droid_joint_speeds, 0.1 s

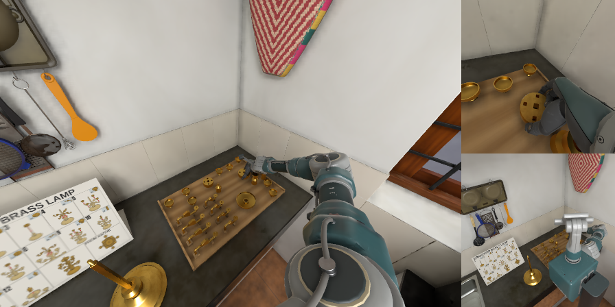R joints 55 70 -89 66 46 -21 97, 574 -552 34, 32 23 -92, 58 -81 0, 45, tips 15 5 124, 16 87 125, 6 43 71, -10 40 63, -21 39 57. Torso joints 863. Base. Head -40 38. Camera 120 -63 701, 60 -50 -62, -64 -77 0

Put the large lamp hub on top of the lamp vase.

[0.00, 0.00, 0.00, 0.00, 0.00, 0.00, 0.00, 0.68, -0.001, 0.017, -0.009, 0.000, 0.000, 0.000, 0.000, 0.000, 0.000, 0.000, 0.000, 0.000, 0.007, 0.011, -0.016, 0.000, 0.000, 0.000, 0.00, 0.00, 0.00]
